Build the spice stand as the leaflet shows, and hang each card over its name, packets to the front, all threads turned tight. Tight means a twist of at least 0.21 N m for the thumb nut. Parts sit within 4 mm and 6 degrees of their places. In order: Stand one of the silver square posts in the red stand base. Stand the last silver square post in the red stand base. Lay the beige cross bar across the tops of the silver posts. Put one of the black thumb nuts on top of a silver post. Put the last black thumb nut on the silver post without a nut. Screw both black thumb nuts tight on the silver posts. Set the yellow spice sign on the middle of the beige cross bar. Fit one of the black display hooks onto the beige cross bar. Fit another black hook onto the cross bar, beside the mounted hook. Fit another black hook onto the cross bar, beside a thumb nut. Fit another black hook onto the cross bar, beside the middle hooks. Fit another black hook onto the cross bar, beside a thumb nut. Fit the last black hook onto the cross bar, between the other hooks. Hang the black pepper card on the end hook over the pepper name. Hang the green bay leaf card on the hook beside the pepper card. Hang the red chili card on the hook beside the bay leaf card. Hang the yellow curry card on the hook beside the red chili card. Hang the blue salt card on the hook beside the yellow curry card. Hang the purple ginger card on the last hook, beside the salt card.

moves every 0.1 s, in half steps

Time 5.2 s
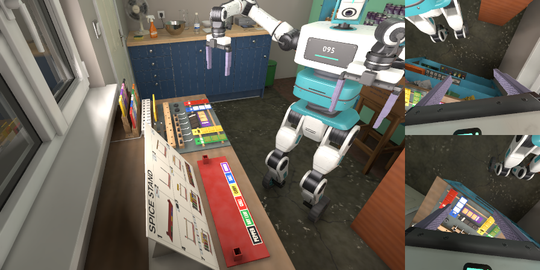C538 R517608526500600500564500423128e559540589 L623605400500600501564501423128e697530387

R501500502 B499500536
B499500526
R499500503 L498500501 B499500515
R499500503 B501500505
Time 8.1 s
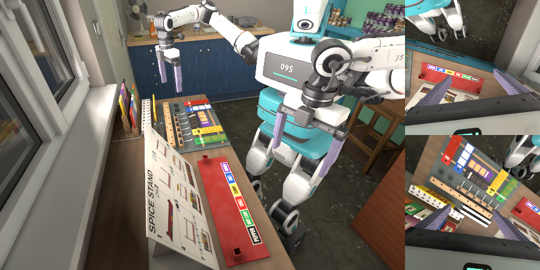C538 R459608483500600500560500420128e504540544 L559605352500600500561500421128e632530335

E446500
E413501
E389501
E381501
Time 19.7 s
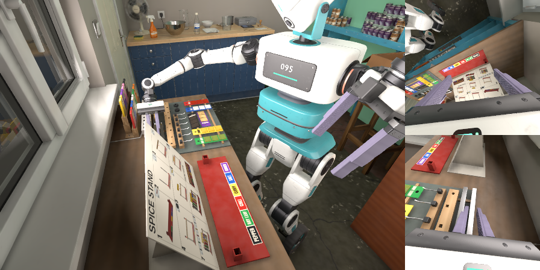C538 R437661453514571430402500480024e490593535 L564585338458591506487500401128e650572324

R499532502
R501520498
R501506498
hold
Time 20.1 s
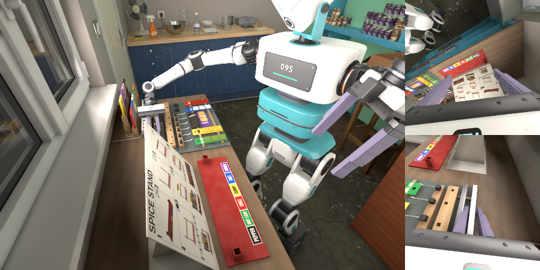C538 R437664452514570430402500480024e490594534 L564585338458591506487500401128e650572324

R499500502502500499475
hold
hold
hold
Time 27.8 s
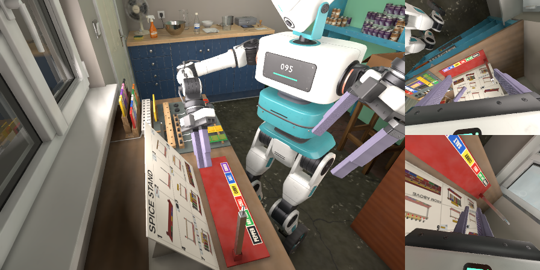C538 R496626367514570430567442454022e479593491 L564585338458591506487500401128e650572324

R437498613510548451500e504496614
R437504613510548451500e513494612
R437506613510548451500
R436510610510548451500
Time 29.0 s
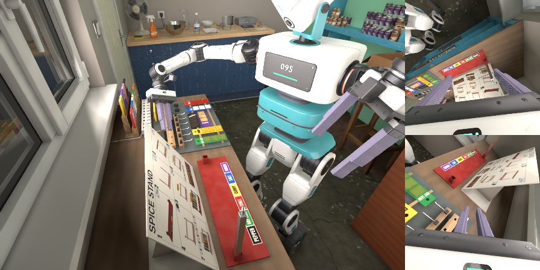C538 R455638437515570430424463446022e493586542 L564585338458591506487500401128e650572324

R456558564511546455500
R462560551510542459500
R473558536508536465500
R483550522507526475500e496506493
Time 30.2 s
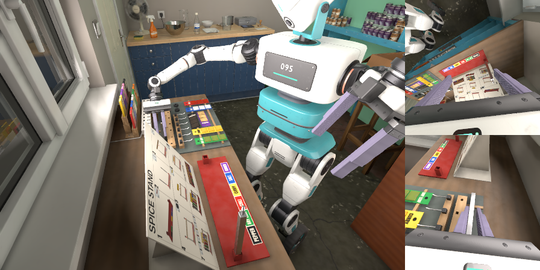C538 R445657451514571431402500480022e493589541 L564585338458591506487500401128e650572324

R500526500
R500532500
R500530500
R502518501
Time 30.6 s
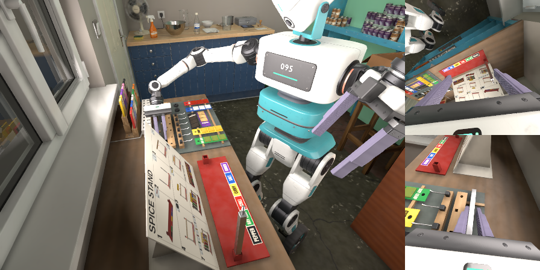C538 R445663451514571431402500480022e493592540 L564585338458591506487500401128e650572324

R502506501
hold
R500500500500500500478
hold
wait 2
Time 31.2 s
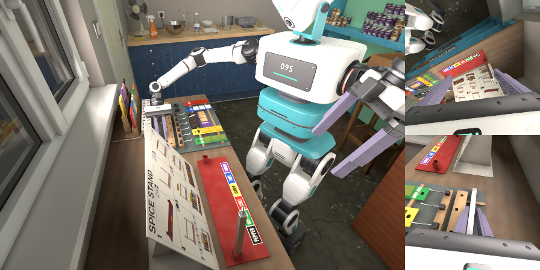C538 R446664451514571431402500480022e493592540 L564585338458591506487500401128e650572324

hold
hold
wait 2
R500474500499498502500
R502450499498494506500
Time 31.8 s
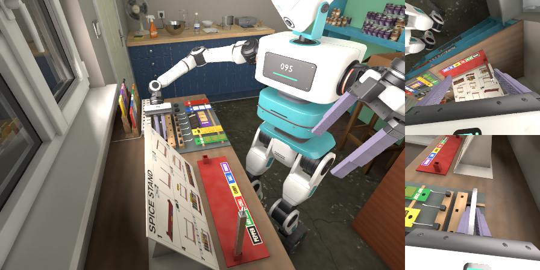C538 R446660451514571431402499479015e493591540 L564585338458591506487500401128e650572324

R505444497497484516500
R511448493495472526500
R515446490492462535500
R520440487489456543500
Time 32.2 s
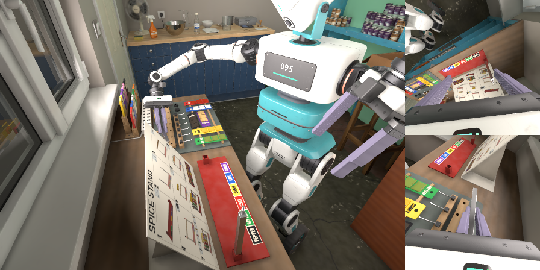C538 R448649449514571431412477458015e495587543 L564585338458591506487500401128e650572324

R523438484489452545500
R527440481491452545500
R530446477491454545500
R533446474489454545500
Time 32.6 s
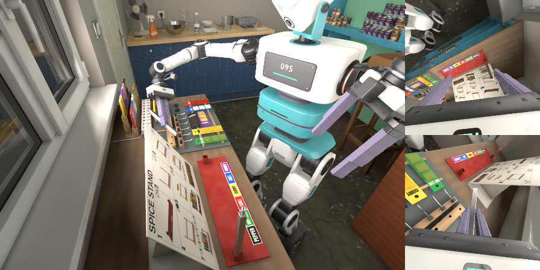C538 R454636444514571431446447435015e496584546 L564585338458591506487500401128e650572324

R537448473489452545500
R540452472491452545500
R541458468490454547500
R544460465489454545500
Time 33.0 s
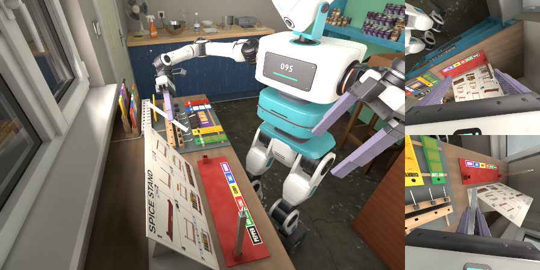C538 R463626438514571431493431428015e496582546 L564585338458591506487500401128e650572324

R549464462489452545500
R551472461491452545500
R549476460489454545500e491500489
R551482461489454545500e491502489
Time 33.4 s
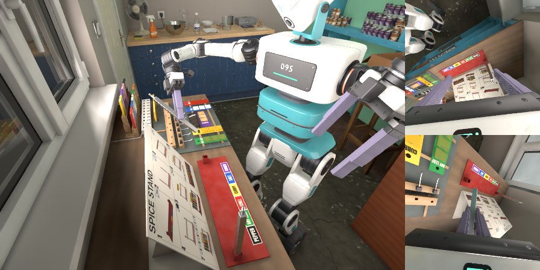C538 R474620429514571431541432439015e495582544 L564585338458591506487500401128e650572324

R553490461489454545500e489506486
R553496461491454545500e487510481
R551502463491452545500e485512479
R548512464489452545500
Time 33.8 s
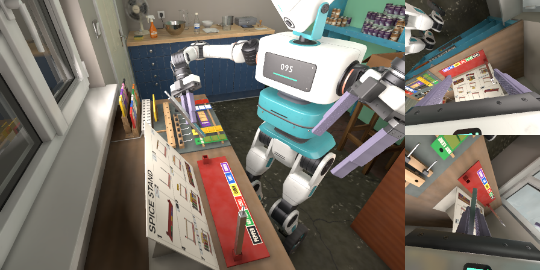C538 R485620421515571431580450466015e492584541 L564585338458591506487500401128e650572324

R545520467489454545500
R541528473491454545500
R535534479491454545500
R528538483489456543500
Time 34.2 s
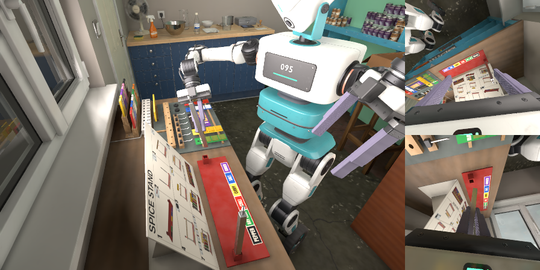C538 R493626416515571431597477497015e490588536 L564585338458591506487500401128e650572324

R522538490491462537500
R517534492493470529500
R509536497497482518500
R504536499498492508500
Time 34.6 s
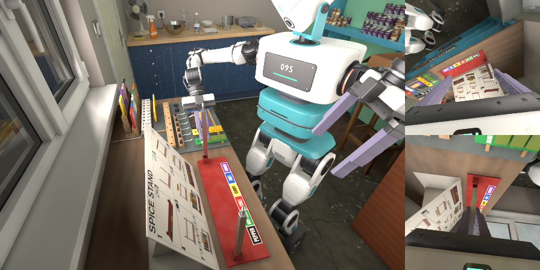C538 R497634414515571431598499520015e490592535 L564585338458591506487500401128e650572324

R500522500
hold
hold
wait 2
R499500502502500501500
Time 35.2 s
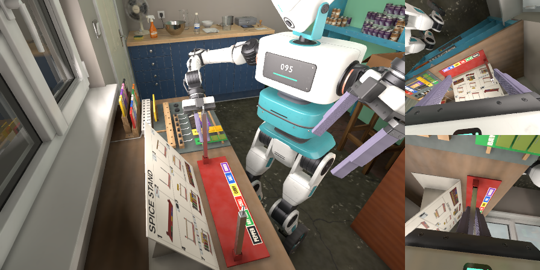C538 R497637414515570430598500521015e490592536 L564585338458591506487500401128e650572324

R499502502
R500508500
R500514500
R500520500
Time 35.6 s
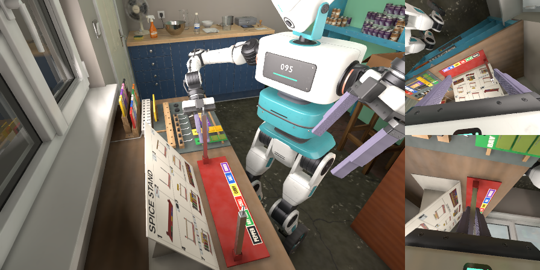C538 R497638414515571431598500521015e490593536 L564585338458591506487500401128e650572324

R500522500
R499524502
R499522502
R500522500
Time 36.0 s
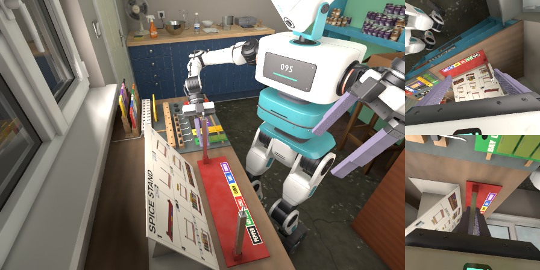C538 R497644414515571431598500521015e491594536 L564585338458591506487500401128e650572324

R500522500
R500514500
hold
R500502500502500501500
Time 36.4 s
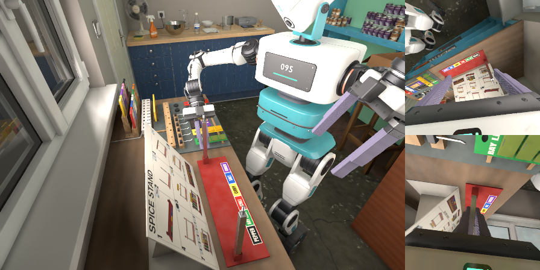C538 R497646414515571431598500521015e491595536 L564585338458591506487500401128e650572324

hold
hold
R499504502500500500513
hold
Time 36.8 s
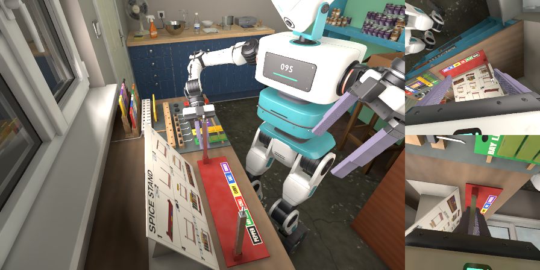C538 R497646414515571431598500521015e491595536 L564585338458591506487500401128e650572324

hold
hold
hold
R501500498
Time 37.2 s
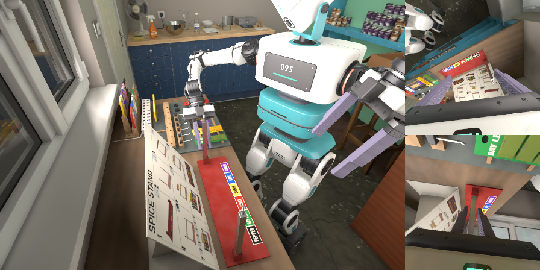C538 R497647414515571431598500521028e491595536 L564585338458591506487500401128e650572324

R499496502
R497480518
R489462538500500500513
R471458562502500501500
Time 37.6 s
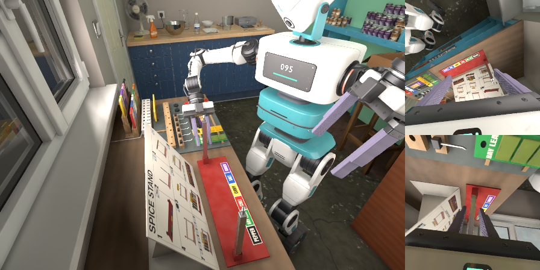C538 R496643418515571431598500521041e493592540 L564585338458591506487500401128e650572324

R453462582
R436474596504500501500
R426484603508500502500
R423496605510500501500
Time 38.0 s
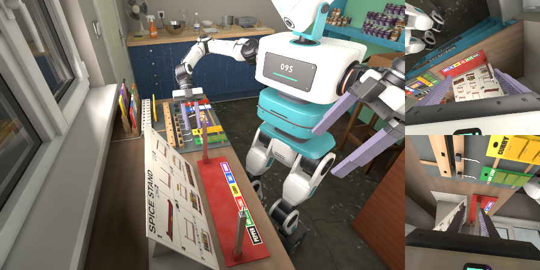C538 R485637436514573433598501520041e502578552 L564585338458591506487500401128e650572324

R421506604510500501500
R421516604512500501500
R423526605516500503500
R421536604517500505500
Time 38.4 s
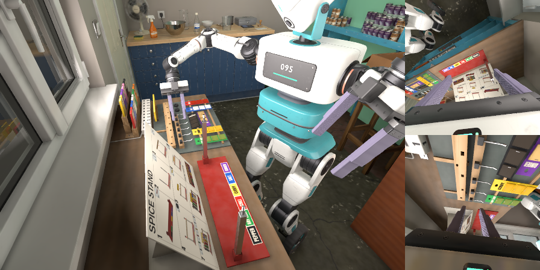C538 R467639459513578439598500520041e507572556 L564585338458591506487500401128e650572324

R424544603519500506500
R430556596526500505500
R442566583527500506500
R463562554520500504500
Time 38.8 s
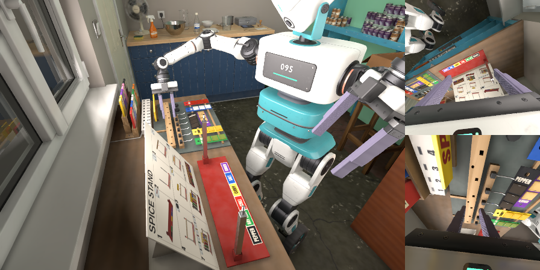C538 R452649480510587452598500520041e504575555 L564585338458591506487500401128e650572324

R484550527512500503500
R493530508
hold
hold
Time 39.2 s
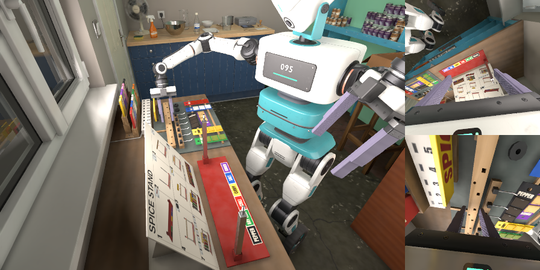C538 R448658486509590458598500520041e503577553 L564585338458591506487500401128e650572324

hold
R501514498
R501528496502502499500
R501532496
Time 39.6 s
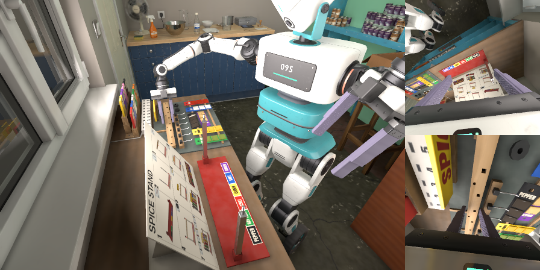C538 R448661485508591459598500520041e503578553 L564585338458591506487500401128e650572324

R501526498
R502514501
R500504500
hold
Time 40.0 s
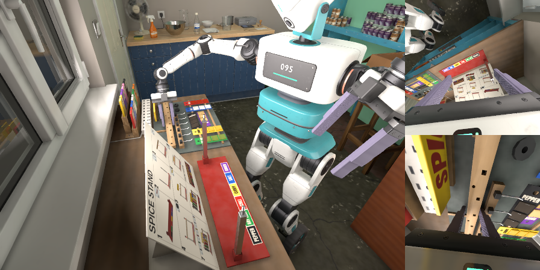C538 R448664485509591459598499519041e502579552 L564585338458591506487500401128e650572324

R501500498500500500460
hold
hold
hold
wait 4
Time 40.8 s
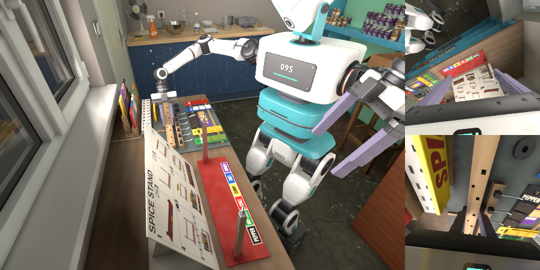C538 R448664485509591459598499519034e502580552 L564585338458591506487500401128e650572324

R501472496
R505440489
R517414465
R532404441
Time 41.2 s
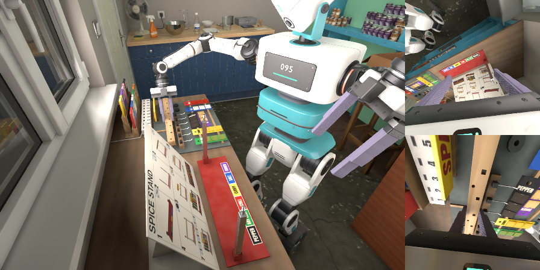C538 R450653481508591459598500519034e503577553 L564585338458591506487500401128e650572324

R539402426
R543406419
R545412411e470514474
R546418407
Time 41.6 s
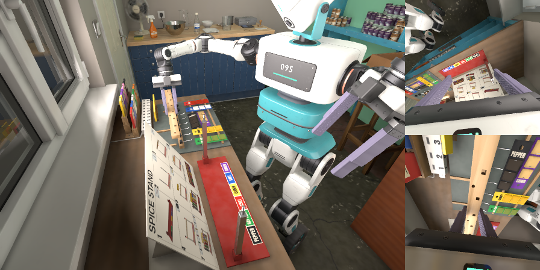C538 R459633464508591460598500519034e500578550 L564585338458591506487500401128e650572324

R548422402
R548428400
R549432398
R550436394e443508402
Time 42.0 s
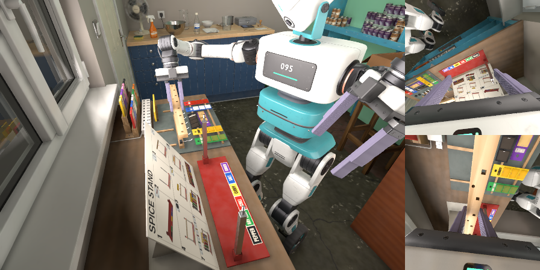C538 R470617442508591460598500519034e488584535 L564585338458591506487500401128e650571324

R551440392e448498393
R551444390e456492387
R554450389e466486383
R554454389498498501500e476474384
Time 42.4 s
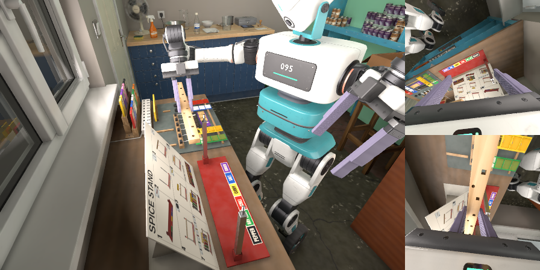C538 R480606421509591460598499519034e478582510 L564585338458591506487500401128e650571324

R552458386e486474383
R553460384e497472376
R555468383e507470379
R555474383e519468387
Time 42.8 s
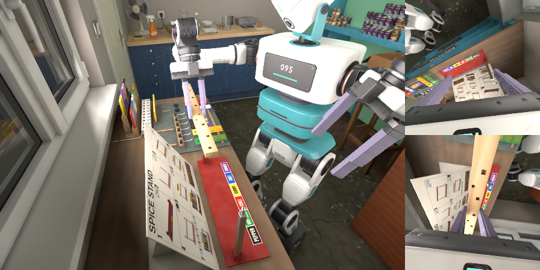C538 R493596393508591460598500520034e477575483 L564585338458591506487500401128e650572324

R554482380
R554494380
R549516389
R540538406
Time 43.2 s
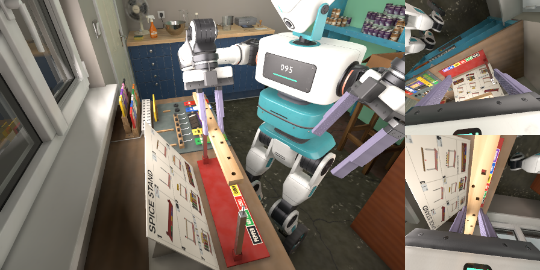C538 R505595368508591460598500520034e485570459 L564585337458591506487500401128e650572324

R524548440
R509546476
R499528496
hold
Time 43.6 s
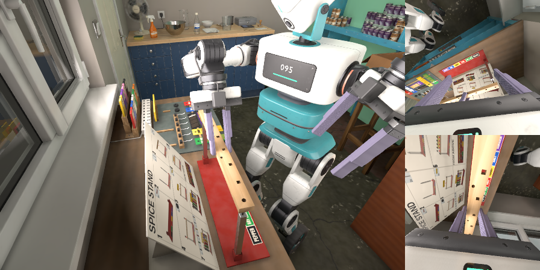C538 R508604360508591459598500520034e488574454 L564585338458591506487500401128e650572324

R500500500
hold
hold
R502502501
R502504501501498498500
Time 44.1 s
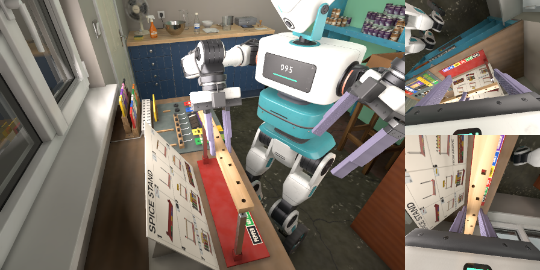C538 R508604360508591459598500520034e488574454 L564585338458591506487500401128e650572324

R502504501
R500504500
R500508500
R500512500
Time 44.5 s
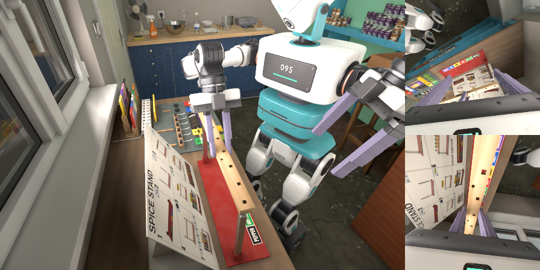C538 R508606360509591459598499521034e488575454 L564585338458591506487500401128e650572324

R500520500
R500528500
R499534502
R499544502
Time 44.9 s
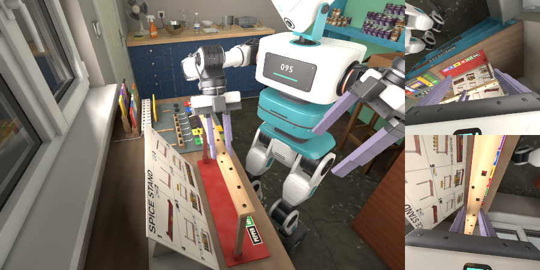C538 R509607360509590457598500521034e487577455 L565585338458591505487500401128e650572324

R498546501
hold
hold
hold
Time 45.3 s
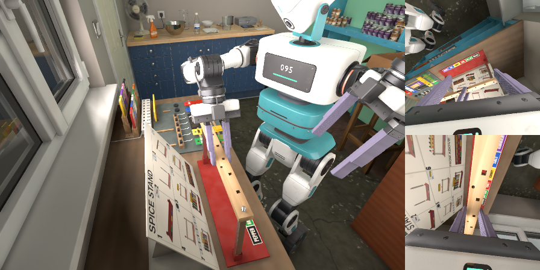C538 R508613360510591460598499521034e487580455 L564585337458591506487500401128e650572324

hold
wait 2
R500498500500500500512
hold
hold
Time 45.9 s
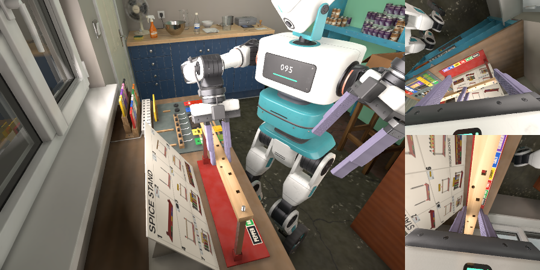C538 R508613360509591459598499521034e487580455 L564585338458591506487500401128e650572324

hold
hold
hold
R499486502e497482503
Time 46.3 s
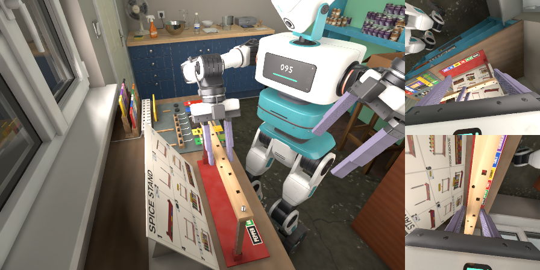C538 R508613360509591459598499521046e487580455 L564585338458591506487500401128e650572324

R499460504e501470498 Le502498501
R485438523504500501492
R465432554509498505500
R449446587516498509500
